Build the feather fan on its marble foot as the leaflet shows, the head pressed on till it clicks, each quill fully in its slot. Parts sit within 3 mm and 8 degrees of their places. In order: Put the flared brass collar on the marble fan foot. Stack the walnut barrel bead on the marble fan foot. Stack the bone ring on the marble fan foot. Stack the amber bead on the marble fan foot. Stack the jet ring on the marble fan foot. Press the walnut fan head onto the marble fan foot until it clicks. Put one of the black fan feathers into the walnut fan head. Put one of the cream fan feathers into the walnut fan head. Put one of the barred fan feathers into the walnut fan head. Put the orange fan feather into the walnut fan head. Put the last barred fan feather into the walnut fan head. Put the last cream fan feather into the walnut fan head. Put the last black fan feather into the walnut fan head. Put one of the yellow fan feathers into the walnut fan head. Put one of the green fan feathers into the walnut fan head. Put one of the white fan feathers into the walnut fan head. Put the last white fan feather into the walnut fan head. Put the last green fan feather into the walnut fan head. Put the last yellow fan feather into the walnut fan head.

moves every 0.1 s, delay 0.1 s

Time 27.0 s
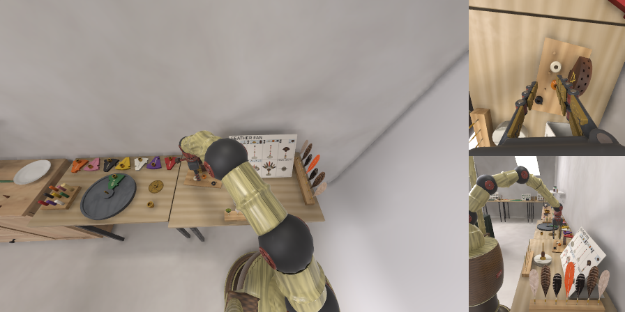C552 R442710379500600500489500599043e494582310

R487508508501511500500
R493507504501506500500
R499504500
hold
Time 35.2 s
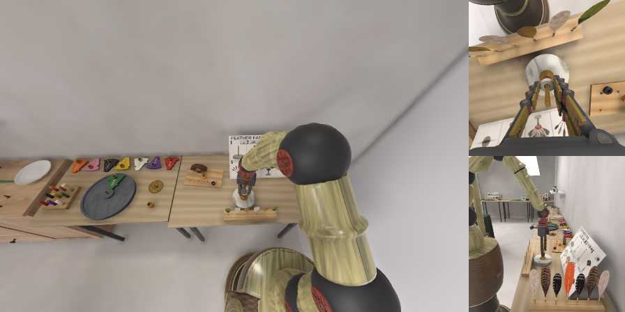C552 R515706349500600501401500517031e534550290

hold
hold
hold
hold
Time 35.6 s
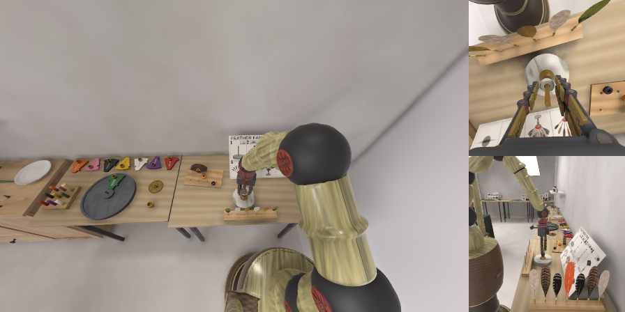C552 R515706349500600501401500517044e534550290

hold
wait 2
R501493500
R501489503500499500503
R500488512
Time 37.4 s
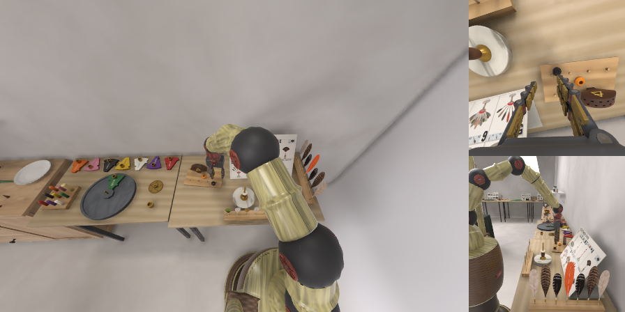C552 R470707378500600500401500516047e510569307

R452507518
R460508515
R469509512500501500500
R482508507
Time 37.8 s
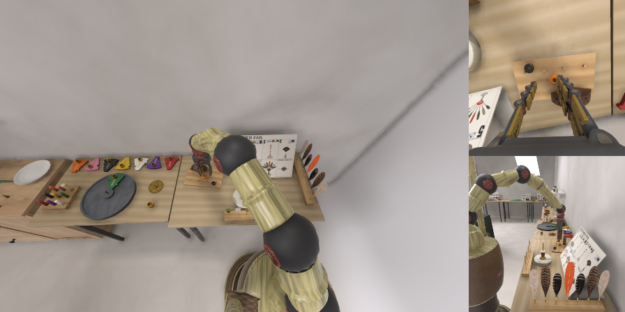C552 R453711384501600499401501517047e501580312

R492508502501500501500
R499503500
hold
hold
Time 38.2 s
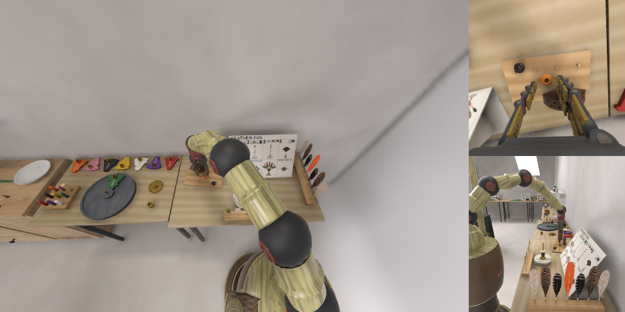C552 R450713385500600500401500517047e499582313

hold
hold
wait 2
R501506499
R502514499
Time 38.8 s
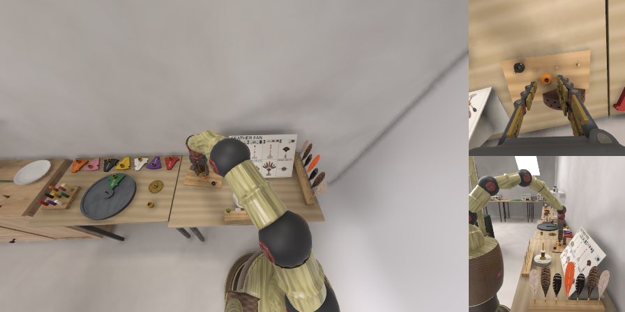C552 R450714386500600500401500517047e499583314

R502519498
R501516499
R501514498
R501511499
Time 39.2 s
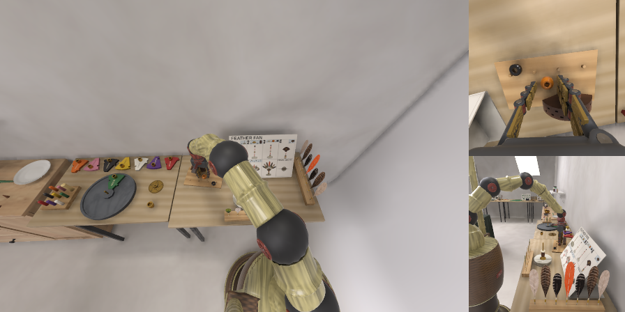C552 R451722385500600500401500517047e498588315

R501506499
hold
hold
R501498498500500500473
hold
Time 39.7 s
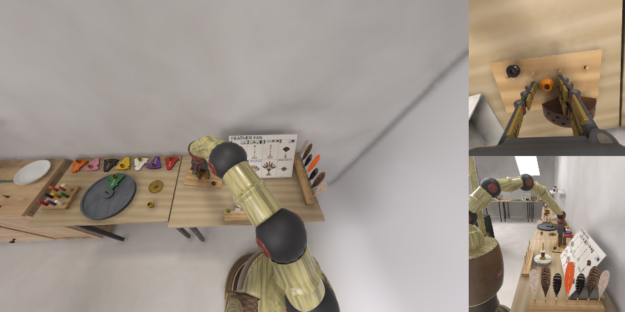C552 R451724385500600500401500517047e497589316

R500498499
hold
hold
hold
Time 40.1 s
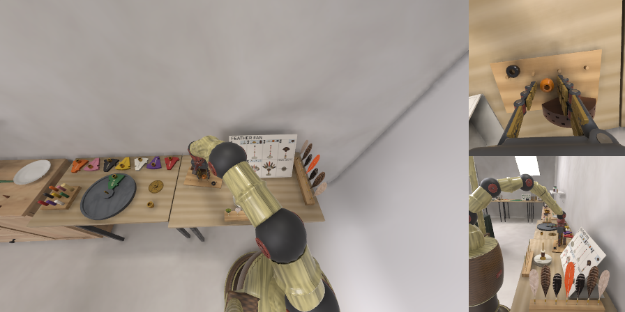C552 R451724385500600500401500517043e497589316

hold
hold
hold
hold
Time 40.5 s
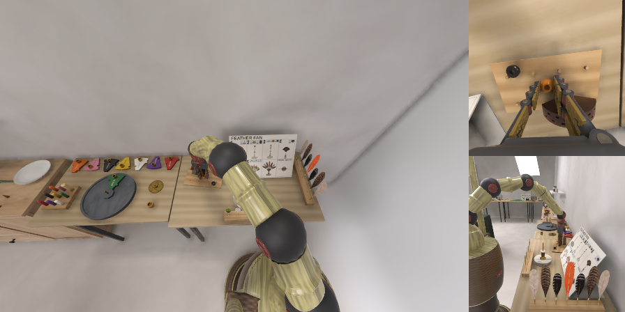C552 R451724385500600500401500517029e497589316

hold
hold
R501492499
R501486499
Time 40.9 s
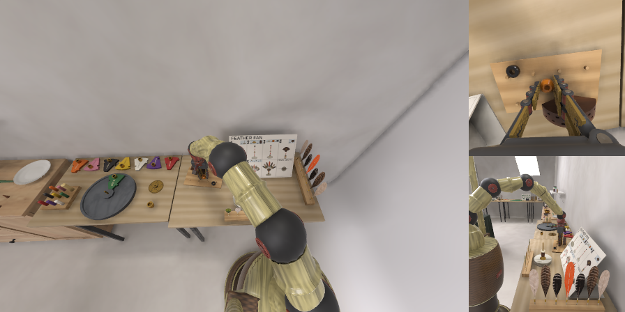C552 R451724385500600500401500517029e497589316

R501481499
R503481498500499500500
R509480494500494500500
R518480489500488500500
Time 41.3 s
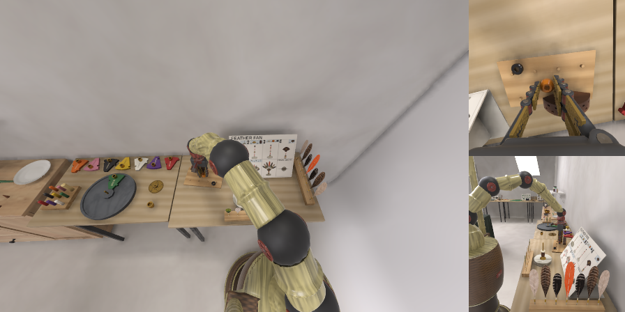C552 R452716384500600500401500514029e499583313

R527478484500484500500
R533476482500481500500
R535477480499480499500
R535478480499480499500
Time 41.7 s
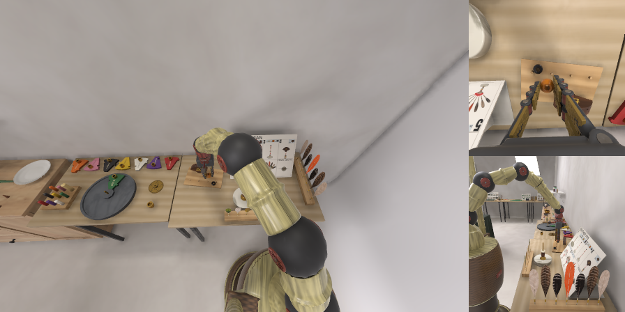C552 R464708378499600501401499487029e507571308

R536479480499481499500
R536480479500481499500
R537479479500480499500
R537479479500480499500
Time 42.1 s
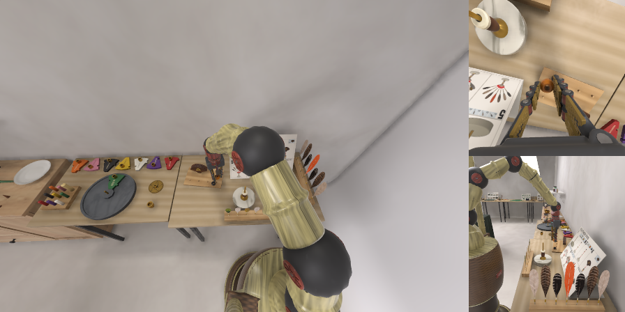C552 R479700370500600501408500460029e517559300

R537479479499480499500
R537479479499480499500
R537479479499481499500
R537479479500481500500
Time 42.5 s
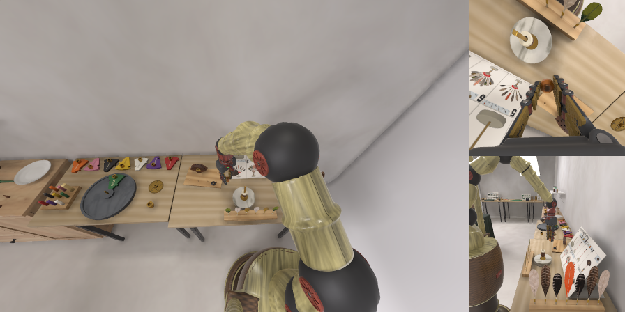C552 R494692361500600501424500435029e526550291

R537480480500481500500
R535481481499481499500
R528484485499485499500
R519489489500490499500
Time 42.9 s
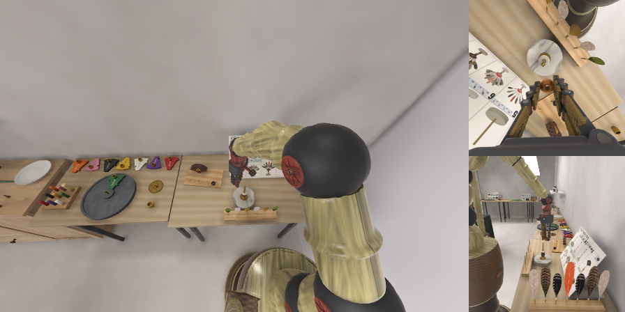C552 R508684354499600500443500418029e534543282

R510494494500495499500
hold
hold
hold
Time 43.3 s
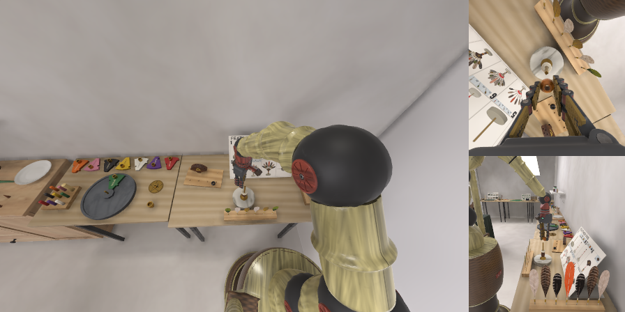C552 R510683353500600500447500415029e535542280

hold
hold
hold
hold
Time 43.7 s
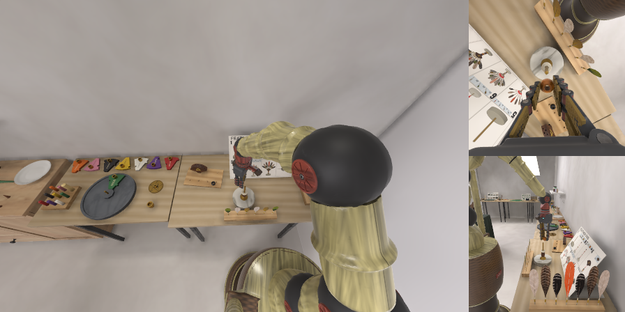C552 R510683353500600500446500416029e535542280

R508498494
R515499490
R515501490
R511503493
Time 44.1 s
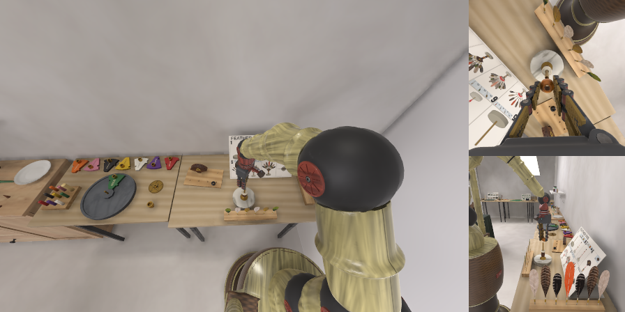C552 R514684350499600501446500416029e537541278

R506506496
R502507498
R500508499
R500510499
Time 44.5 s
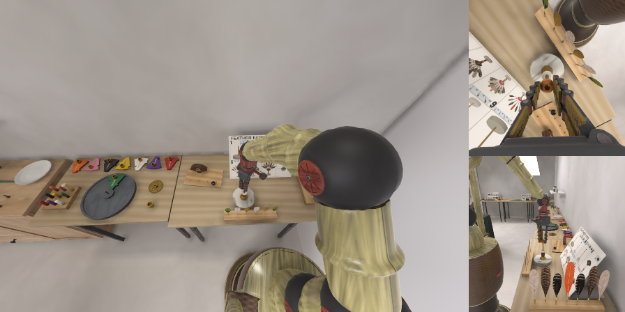C552 R515687350500600500446500416029e537542279

R501516499
R501523499
R501525499
R501522498
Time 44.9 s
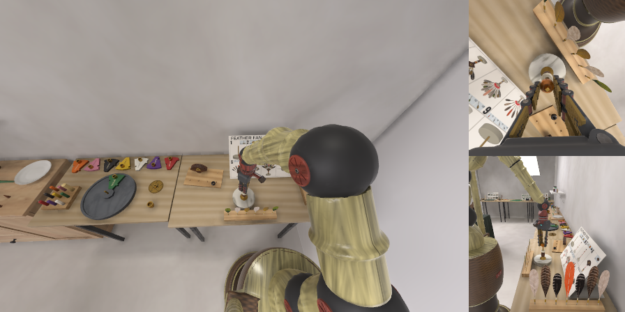C552 R515697350500600500446500416029e535546285

R501514498
R501509498
R501503499
R501500499500500500513
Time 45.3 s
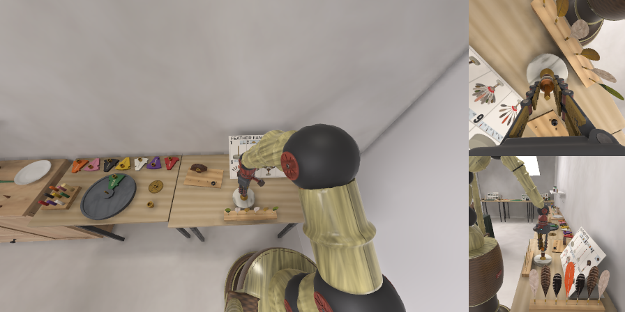C552 R515702349500600500446500416029e535549288

hold
hold
hold
hold
hold
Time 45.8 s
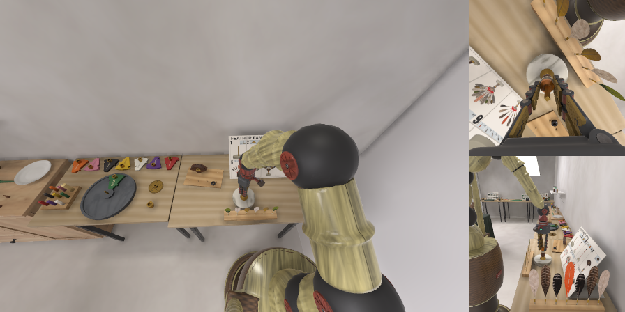C552 R516702349500600500446500416036e535549288

hold
hold
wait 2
R499494499
R496488501500499500500
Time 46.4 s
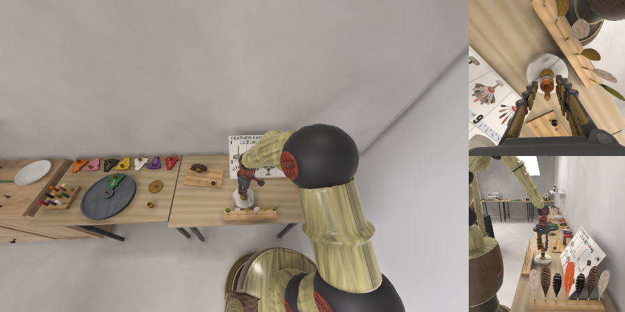C552 R515701349500600500446500416042e534549288

R488485505500497500500
R479485509500495500500
R467488514500492500500
R459490518500490500500
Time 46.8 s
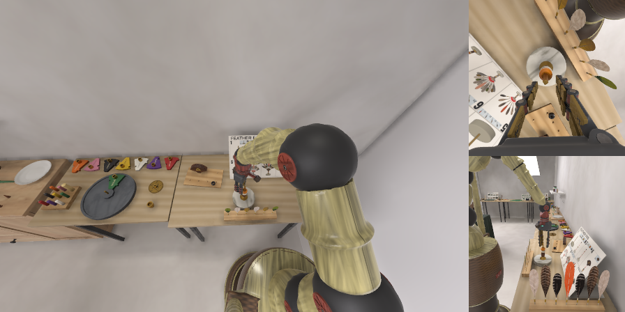C552 R506696354500600500453500412042e531548288

R455498520500488501500
R454506522500487501500
R456514522500487501500
R457518522501486501500
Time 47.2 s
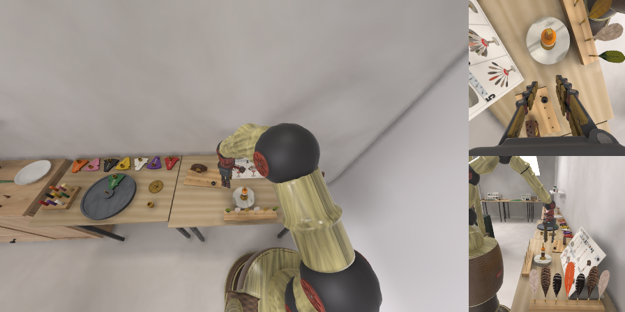C552 R487698363500600499469500405042e521555296

R459522521501485501500
R461523520501486501500
R468523516501488501500
R475521513501489501500
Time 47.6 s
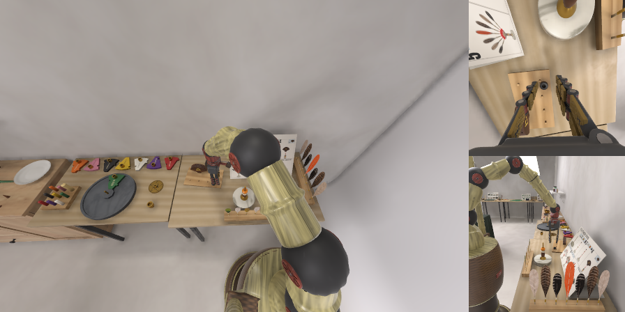C552 R471708371501600499489500401042e511567304

R486516508501493501500
R494511503501496501500
R499505500
hold
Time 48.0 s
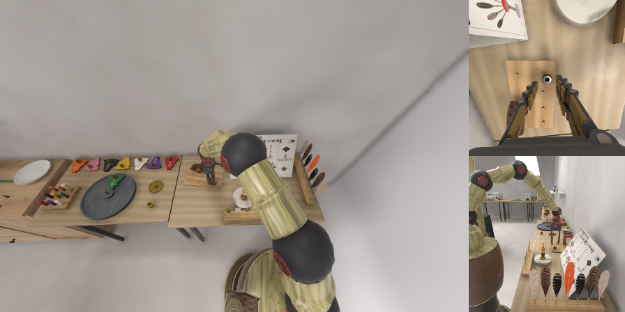C552 R467714373500600500496500400042e507572307

hold
hold
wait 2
R501505499
R501513499
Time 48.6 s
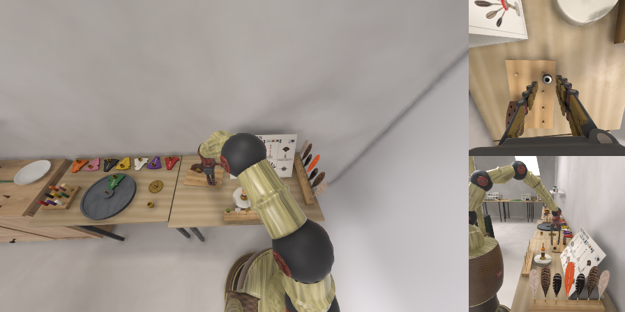C552 R467714374500600500496500400042e507573308

R501518499
R500516499
R501514498
R501511498
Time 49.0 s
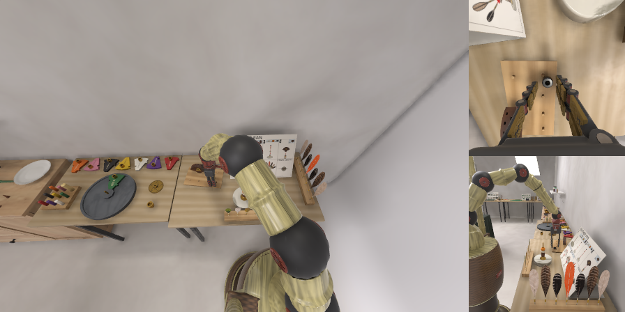C552 R467722374500600500496500400042e505577310

hold
R501501499
hold
R501498499500500501474
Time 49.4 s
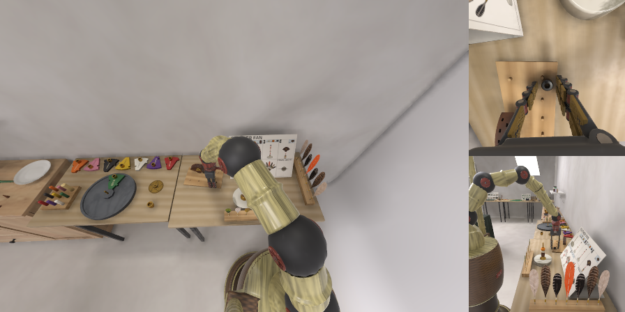C552 R467725374500600500496500400042e505579311

hold
R501498499500500500500
hold
hold
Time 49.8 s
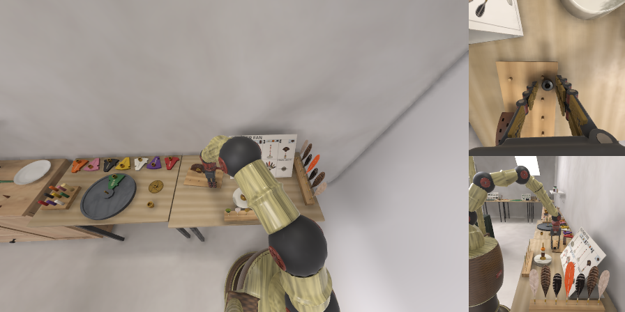C552 R467725374500600500496500400035e505579311

hold
hold
hold
hold
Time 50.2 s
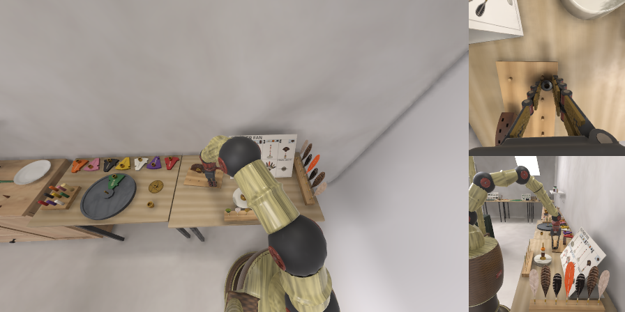C552 R467725374500600500496500400025e505579311

hold
R500492498
R499486498
R499482498
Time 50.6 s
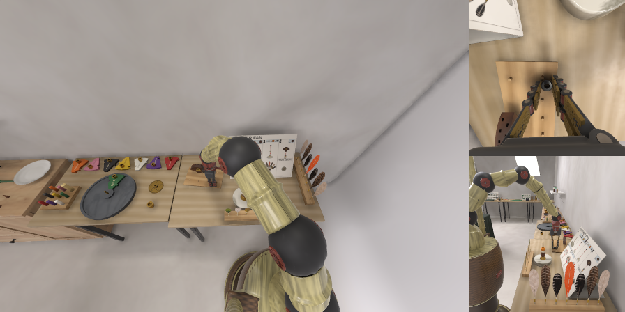C552 R467723374500600500496500400025e506577310

R500482496
R506480494
R514478490
R525474485
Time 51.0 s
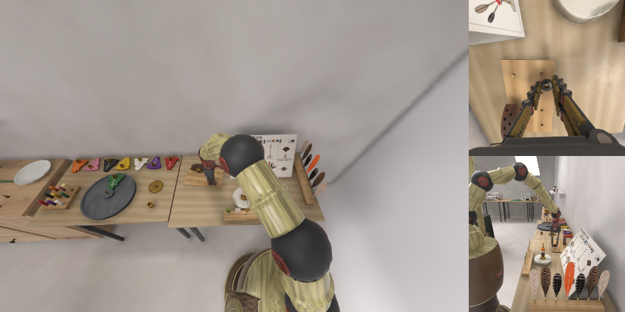C552 R468716372500600500496500400025e509571306

R532470481
R535468478
R537469478
R537470478
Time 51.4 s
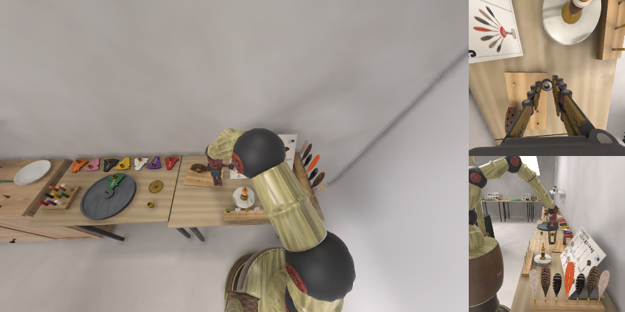C552 R480704365499600501496501400025e518558297

R538471478
R539471478
R540472479
R538474481
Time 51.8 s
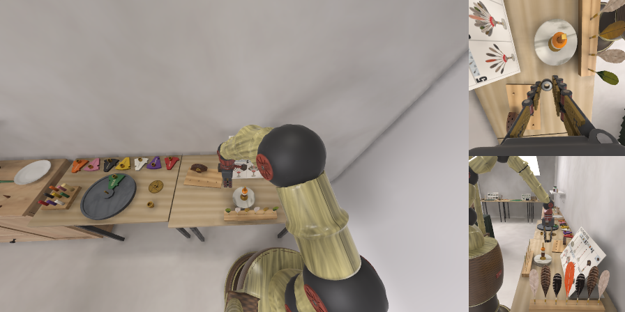C552 R496693356499600501496501400025e529547286

R534478483
R525483488
R517489493
R509494496
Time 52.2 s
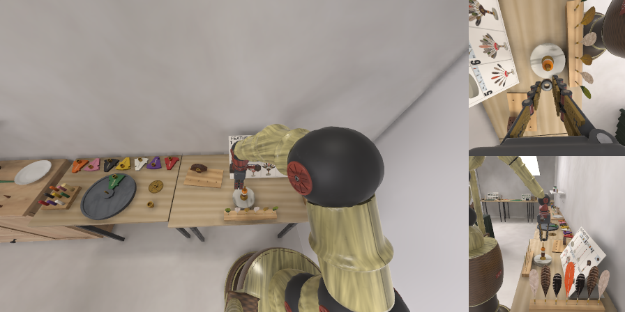C552 R508685350499600501496500400025e535542279

hold
hold
hold
R501498499
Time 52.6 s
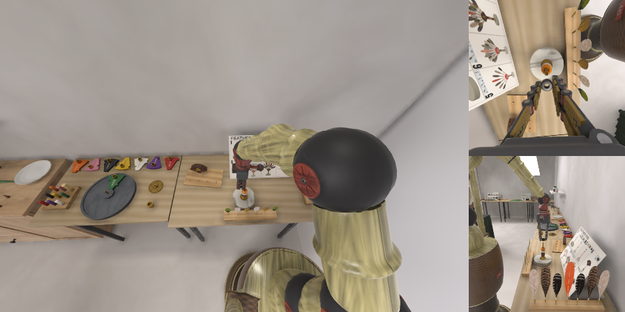C552 R510684350500600500496500400025e536542278

hold
hold
R508498499
R515498498
R516500498
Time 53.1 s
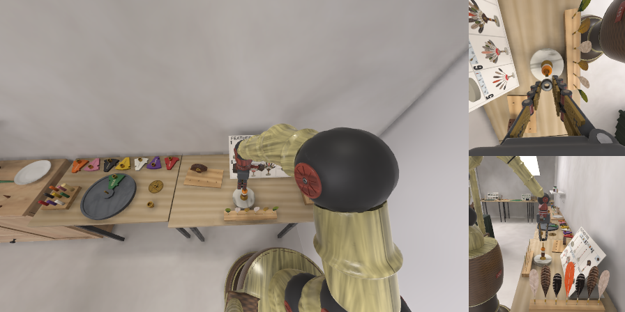C552 R513684350500600500496500400025e537541278

R512503498500500499500
R506505498
R502506499
R500508499
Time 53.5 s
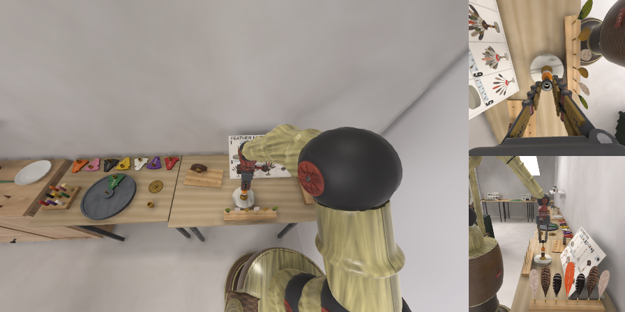C552 R515686350500600500496500400025e537542279

R501510499
R501515499
R501517499
R501515499
